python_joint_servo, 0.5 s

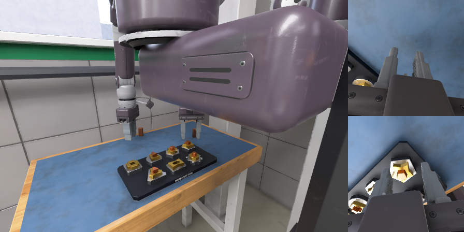R joints -24 25 73 77 4 4 53, 311 -73 868, 0 1 -100, -54 -84 0, 50. L joints -10 46 51 60 -1 23 54, 459 125 867, 0 1 -100, 69 -73 -1, 28. Torso joints 850. Base. Camera -139 320 1134, 79 -54 -29, -57 -82 -1
right.servo_j([-0.427, 0.437, 1.281, 1.346, 0.070, 0.075, 0.925])
right.gripper.move(0.050)
left.servo_j([-0.166, 0.808, 0.897, 1.043, -0.025, 0.398, 0.948])
left.gripper.move(0.028)
torso.move(0.850)
base.move(0.000, 0.000, 0.000)

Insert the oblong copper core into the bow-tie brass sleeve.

right.servo_j([-0.428, 0.445, 1.274, 1.348, 0.052, 0.071, 0.944])
left.servo_j([-0.281, 1.296, 0.283, 0.890, 0.002, 0.667, 1.263])
torso.move(0.851)
